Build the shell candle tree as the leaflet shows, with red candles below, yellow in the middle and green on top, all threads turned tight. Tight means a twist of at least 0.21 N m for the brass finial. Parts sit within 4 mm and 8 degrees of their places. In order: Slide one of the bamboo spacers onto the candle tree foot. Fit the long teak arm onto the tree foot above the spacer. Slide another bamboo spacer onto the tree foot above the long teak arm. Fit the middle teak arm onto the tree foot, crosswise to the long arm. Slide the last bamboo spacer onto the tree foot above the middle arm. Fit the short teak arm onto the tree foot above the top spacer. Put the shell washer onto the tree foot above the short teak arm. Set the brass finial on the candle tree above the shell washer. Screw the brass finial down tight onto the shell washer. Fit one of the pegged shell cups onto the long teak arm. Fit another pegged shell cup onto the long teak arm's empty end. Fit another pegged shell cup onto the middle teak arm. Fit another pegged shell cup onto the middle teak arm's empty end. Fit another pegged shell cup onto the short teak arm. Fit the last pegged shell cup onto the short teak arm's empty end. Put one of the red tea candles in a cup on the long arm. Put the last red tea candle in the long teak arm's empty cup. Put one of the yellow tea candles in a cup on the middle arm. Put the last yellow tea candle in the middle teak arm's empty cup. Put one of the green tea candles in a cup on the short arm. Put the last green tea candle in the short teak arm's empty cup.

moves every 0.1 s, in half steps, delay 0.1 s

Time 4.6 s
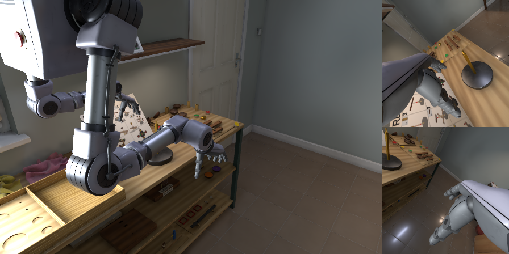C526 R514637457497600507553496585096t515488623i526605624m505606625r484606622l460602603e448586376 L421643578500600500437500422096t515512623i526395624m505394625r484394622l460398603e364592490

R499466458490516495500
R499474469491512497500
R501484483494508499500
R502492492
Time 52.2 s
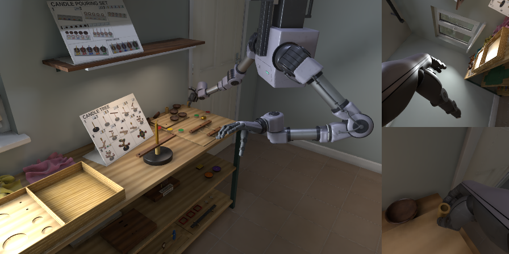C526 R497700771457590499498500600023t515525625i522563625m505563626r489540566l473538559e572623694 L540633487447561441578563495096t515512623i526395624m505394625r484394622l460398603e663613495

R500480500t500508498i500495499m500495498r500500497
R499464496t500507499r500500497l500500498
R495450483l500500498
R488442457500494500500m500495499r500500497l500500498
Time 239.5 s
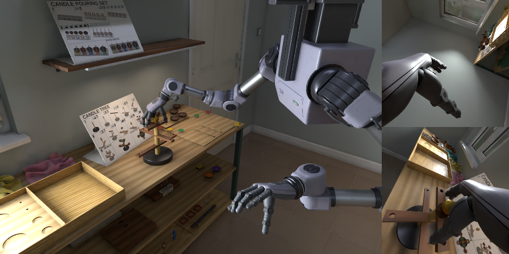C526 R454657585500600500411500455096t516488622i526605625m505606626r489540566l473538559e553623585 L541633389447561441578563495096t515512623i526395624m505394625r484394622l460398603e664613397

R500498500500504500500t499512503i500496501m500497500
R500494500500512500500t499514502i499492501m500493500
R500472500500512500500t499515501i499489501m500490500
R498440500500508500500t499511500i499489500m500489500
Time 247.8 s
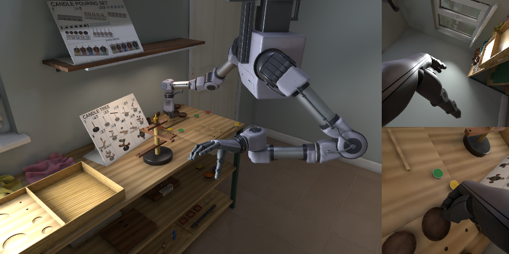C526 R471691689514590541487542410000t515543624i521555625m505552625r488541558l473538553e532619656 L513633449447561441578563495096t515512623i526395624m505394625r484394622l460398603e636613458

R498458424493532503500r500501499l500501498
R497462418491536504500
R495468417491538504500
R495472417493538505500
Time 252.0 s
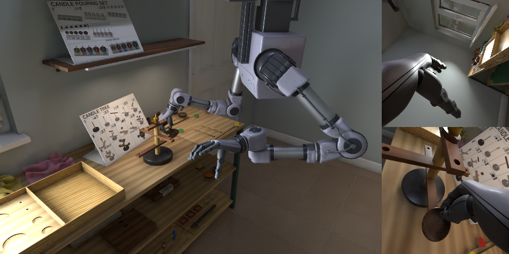C526 R468682610519598503407519470000t515540625i521556625m505553626r488543555l472540551e560644616 L513633449447561441578563495096t515512623i526395624m505394625r484394622l460398603e636613458

Ri500501500
Rt500496500i500505500m500505500r500500501
Rt500490500i501508500m500510500r500498505l500498504
Rr500499505l501497505
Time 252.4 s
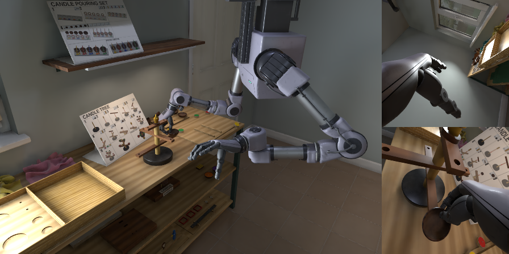C526 R468682610519598503407519470004t515538624i522559625m505557625r488543556l472540551e560645616 L513633449447561441578563495096t515512623i526395624m505394625r484394622l460398603e636613458

Rt500494500i500503500m500504500r500499505l501498506
Ri500499500r500499505l500499505
Rr500499505
Rr500499504
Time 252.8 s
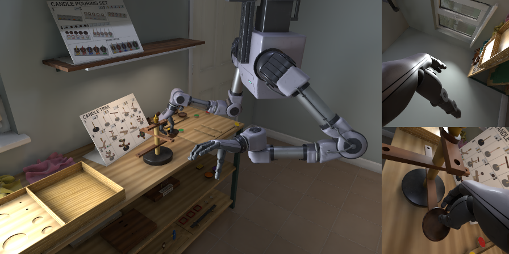C526 R468682610519598503407519470017t515531624i522563625m505563625r489541563l473537558e560644616 L513633449447561441578563495096t515512623i526395624m505394625r484394622l460398603e636613458

Rt500501500
hold
hold
R496482499t500499500i500501500m500501500
R491460502
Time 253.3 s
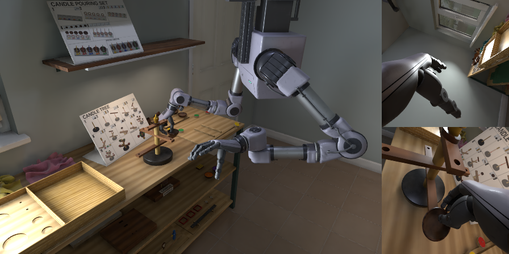C526 R468682610519598503407519470016t515532624i522562625m505563625r489540566l473537559e560644616 L513633449447561441578563495096t515512623i526395624m505394625r484394622l460398603e636613458

R490448518500496500500
R495448542500492498500
R501464572501482494500
R507482593502470492500
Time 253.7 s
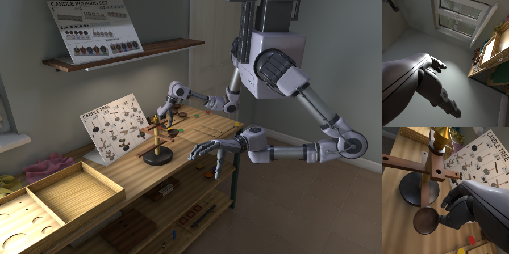C526 R467671616519598504408520466018t515530624i522563625m505563625r489540566l473537559e557643624 L513633449447561441578563495096t515512623i526395624m505394625r484394622l460398603e636613457

R511496603502464492500
R513504601502464492500
R514508599502462492500
R514510597502462492500
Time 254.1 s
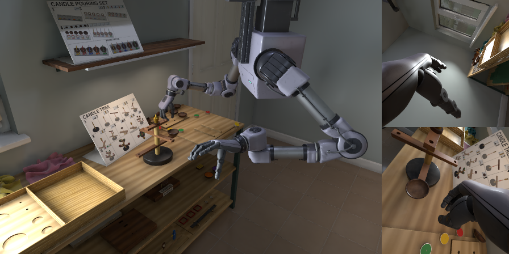C526 R469671638523597512422526444018t515530624i522563625m505563625r489540566l473537559e556629653 L513633449447561441578563495096t515512623i526395624m505394625r484394622l460398603e636613457

R513512601504462493500
R515514601506462493500
R516516597506462493500
R516518597505462495500
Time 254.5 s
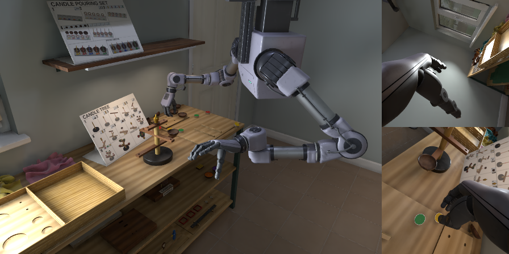C526 R472673659524595522442532425018t515530624i522563625m505563625r489540566l473537559e554616667 L513633449447561441578563495096t515512623i526395624m505394625r484394622l460398603e636613457

R515520595507464495500
R516524596507464495500
R515526591507462495500
R517528592509462496500
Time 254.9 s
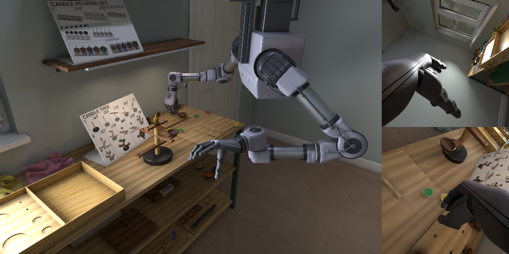C526 R476678681520593531466536413018t515530624i522563625m505563625r489540566l473537559e550612669 L513633449447561441578563495096t515512623i526395624m505394625r484394622l460398603e636613458

R516534589509466496500
R515536583509472498500
R512534558506482499500
R507528534
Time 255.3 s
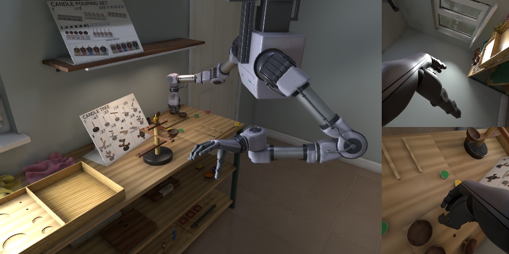C526 R479685699513591540487541410018t515530624i522563625m505563625r489540566l473537559e541613666 L513633449447561441578563495096t515512623i526395624m505394625r484394622l460398603e636613458

R503518515502498498500
hold
hold
hold
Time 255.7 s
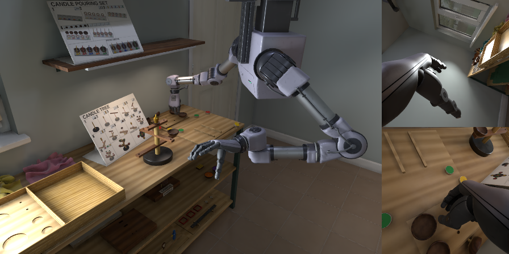C526 R479688702513590541489542410018t515530624i522563625m505563625r489540566l473537559e537614664 L513633449447561441578563495096t515512623i526395624m505394625r484394622l460398603e636613458

R509514506
R518528512
R521542517
R518546520502500500500
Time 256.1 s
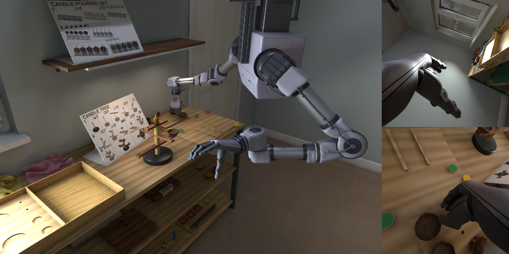C526 R482692704513590541489542410018t515530624i522563625m505563625r489540566l473537559e537614663 L513633449447561441578562495096t515512623i526395624m505394625r484394622l460398603e636613458

R512542519
R507530514
R503516507
hold
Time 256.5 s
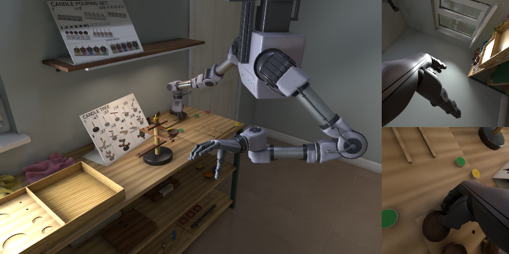C526 R485700708513590541489543410018t515530624i522563625m505563625r489540566l473537559e530614659 L513633449447561441578563495096t515512623i526395624m505394625r484394622l460398603e636613458

hold
Rt500501500i500500501m500500501
R500502500t500505501i500497501m500496501
Rt500505500i500496500
Rt500505500i500495500m500495500
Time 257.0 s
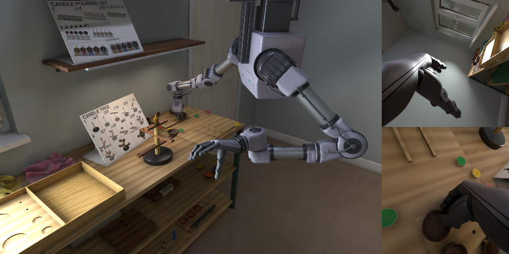C526 R484700708513590541489543410013t515533625i522561625m505561625r489540566l473537559e529614659 L513633449447561441578563495096t515512623i526395624m505394625r484394622l460398603e636613458

Rt500506500i500495500m500495500
Rt500505500i500495500m500495500
Rt500505500i499495500m500495500
Rt500505500i499495500m500495500
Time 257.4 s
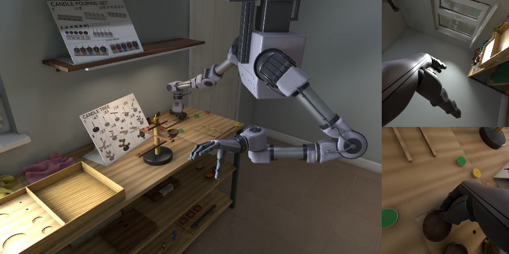C526 R485700708513590541489543410001t515539625i521555625m505555626r489540566l473537559e529614659 L513633449447561441578563495096t515512623i526395624m505394625r484394622l460398603e636613458

R500498500t501510497i500495498m500496498
R500488500t503522490i499490495m500491494r500500497l500500498
R500478500t505532483i499485492m500487491
R502472500m500487492r500500497l500500497
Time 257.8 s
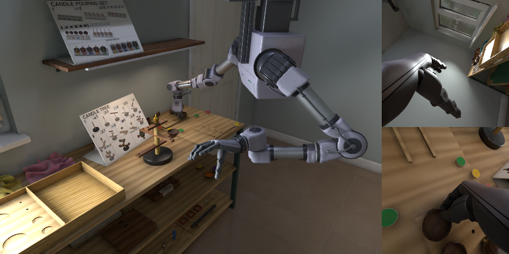C526 R484699708513590542489543410000t515542624i521554625m505552625r489540564l473537558e530614659 L513633449447561441578563495096t515512623i526395624m505394625r484394622l460398603e636613458

R500472498i499483493m500486493r500500497
R500482500i499483492l500500498
R500494500m500486492r500500497l500500498
hold
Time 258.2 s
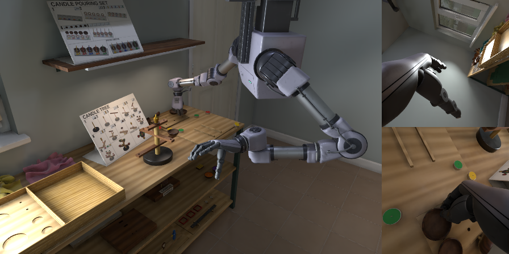C526 R485694708513590542489543410000t515543624i521554625m505552625r489540561l473537555e536614663 L513633449447561441578563495096t515512623i526395624m505394625r484394622l460398603e636613458

Rr500501497l500501498
R500496500
R497482495
R495468487r500501498l500501498
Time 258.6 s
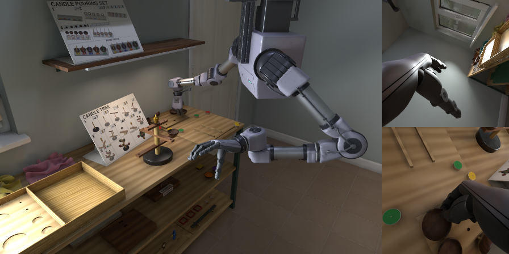C526 R484693707513590542489543410000t515543624i521554625m505552625r488541558l473538553e537614663 L513633449447561441578563495096t515512623i526395624m505394625r484394622l460398603e636613458

R489454465
R482450441
R473452423498498500500
R469462414r500501500l500501499
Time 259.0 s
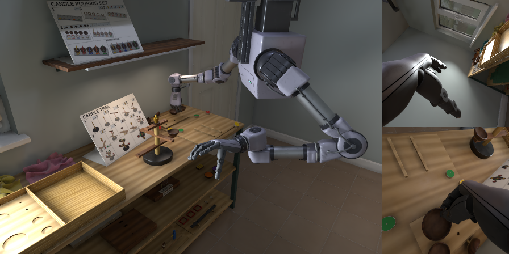C526 R481684698513590542489543411000t515543624i521554625m505552625r488542556l472539552e545612668 L513633449447561441578562495096t515512623i526395624m505394625r484394622l460398603e636613458

R470470412498500498500
R472478418498500498500
R477484436
R483490455
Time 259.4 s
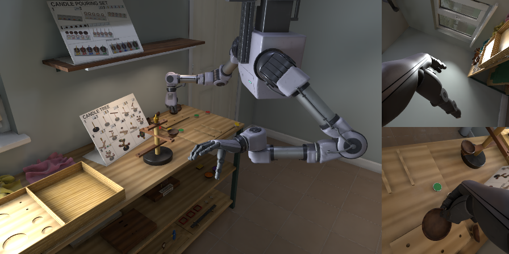C526 R475677680513590541490543410000t515543624i521554625m505552625r488543556l472540551e546615665 L513633449448561441578562495096t515512623i526395624m505394625r484394622l460398603e636613458

R490496478
hold
R500500500
hold
B500501500
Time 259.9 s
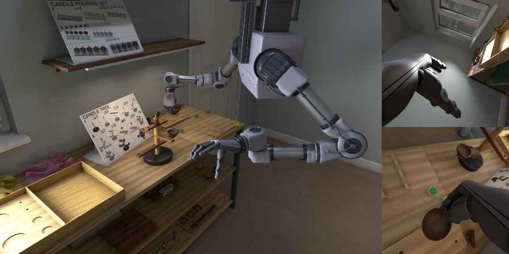C526 R473677676513590541490543410000t515543624i521554625m505552625r488543556l472540551e544618662 L513633449447561441578563495096t515512623i526395624m505394625r484394622l460398603e636613458

B503509500
B508523500
B513538500
B516548500
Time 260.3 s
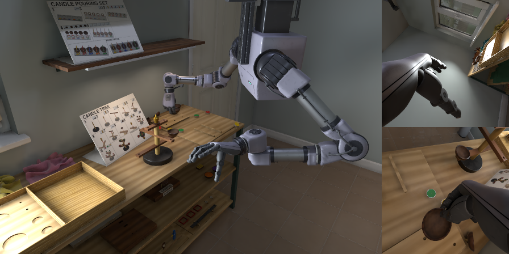C526 R472676671513590541490543410000t515543624i521554625m505552625r488543556l472540551e543618658 L512633444447561441578562496096t515512623i526395624m505394625r484394622l460398603e635613454

B517551500
B516549500
B513540500
B509527500
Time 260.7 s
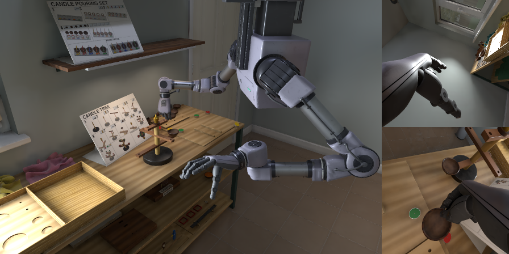C526 R467677647513590541490542410000t515543624i521554625m505552625r488543556l472540551e539618637 L507632420447561441578563495096t515512623i526395624m505394625r484394622l460398603e631613432

hold
hold
hold
hold
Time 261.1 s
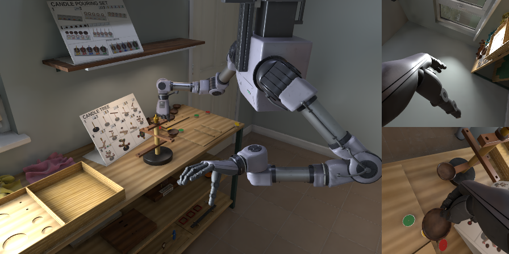C526 R466677643513590541490543410000t515543624i521554625m505552625r488543556l472540551e537618629 L506633417447561441578562495096t515512623i526395624m505394625r484394622l460398603e629613424

hold
hold
hold
hold
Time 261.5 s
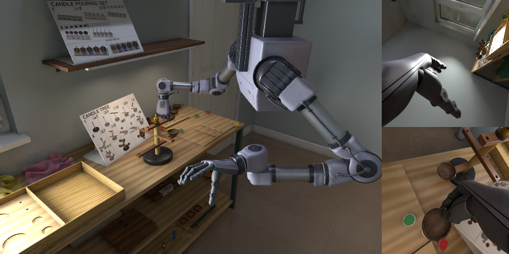C526 R466677643513590541490542410000t515543624i521554625m505552625r488543556l472540551e537618630 L506633417447561441578563495096t515512623i526395624m505394625r484394622l460398603e629613425

hold
R477494495
R451488490
R423480477
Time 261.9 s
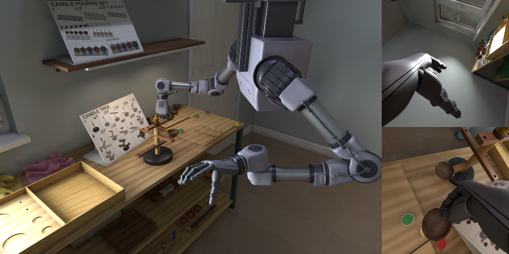C526 R463676643513590541490542410000t515543624i521554625m505552625r488543556l472540551e535618628 L506633417448561441578562495096t515512623i526395624m505394625r484394622l460398603e629613425

R409476468t504529486i499482492m500487493
R402474459
R400474450
R404476441
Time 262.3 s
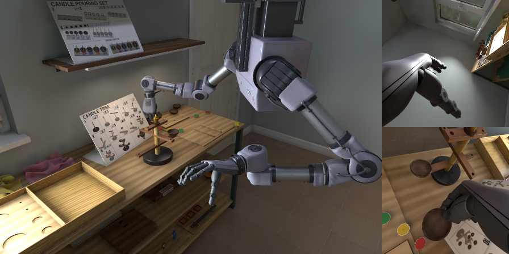C526 R444671636513590540490542410000t514542624i521553625m505552625r488543556l472540551e515619614 L506633416447561441578563495096t515512623i526395624m505394625r484394622l460398603e629613425

R408478433
R416482425
R423484418
R437488411500498500500
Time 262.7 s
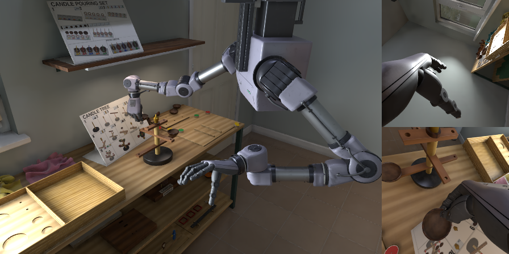C526 R425667621514590541490542410000t514542624i521553625m505552625r488543556l472540551e493609597 L506633416447561441578563495096t515512623i526395624m505394625r484394622l460398603e629613425

R447492403500498498500
R461498394500498498500
R475502388
R495510390500498500500
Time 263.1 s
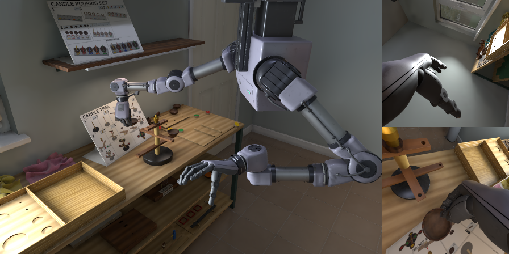C526 R415665599514590541492542410000t514542624i521553625m505552625r488543556l472540551e482597582 L506633416447561441578563495096t515512623i526395624m505394625r484394622l460398603e629613425

R509514391498498500500
R521518394498498498500
R531520394
R540522400498498498500
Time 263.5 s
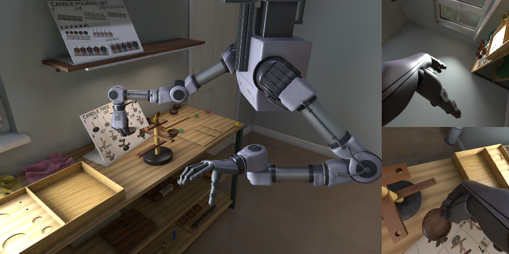C526 R417669576514590541493542409000t514542624i521553625m505552625r488543556l472540551e486606570 L506633416448561441578562495096t515512623i526395624m505394625r484394622l460398603e629613425

R547526404
R552528409
R552528417500498498500
R544524438
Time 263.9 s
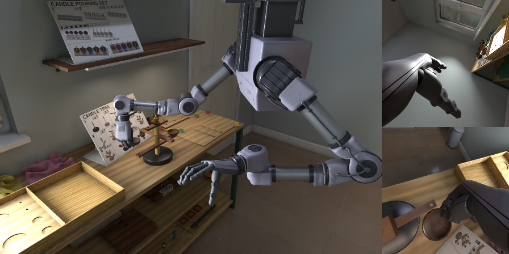C526 R428674556514590540495541409000t514542624i521553625m505552625r488543556l472540551e496618559 L506633416448561441578562495096t515512623i526395624m505394625r484394622l460398603e629613425

R529518459
R514510481
hold
hold
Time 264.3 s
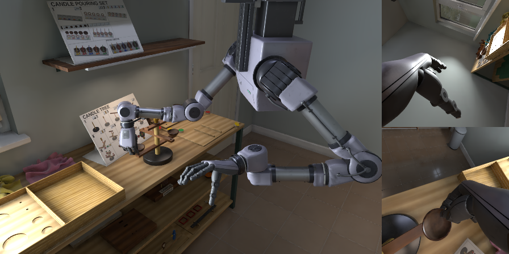C526 R433677548515590541496542409000t514542624i521553625m505552625r488543556l472540551e503623552 L506633416447561441578562495096t515512623i526395624m505394625r484394622l460398603e629613425

hold
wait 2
R500502502
hold
hold
